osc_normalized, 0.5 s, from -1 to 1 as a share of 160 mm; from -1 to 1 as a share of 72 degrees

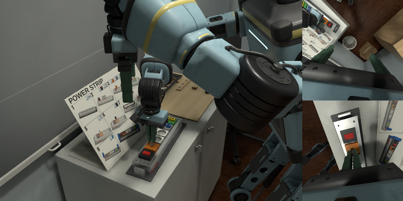R 465 -4 94, 1 0 -100, 90 -43 1, 5. L 508 263 459, 0 0 -100, 0 100 0, 110. Base. Camera 457 838 753, 1 -86 -51, -100 1 -2

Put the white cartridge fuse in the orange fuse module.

[-0.001, 0.000, -0.093, 0.000, 0.000, 0.000, 1.00, 0.000, 0.000, 0.000, 0.000, 0.000, 0.000, -1.00, 0.000, 0.000, 0.000]
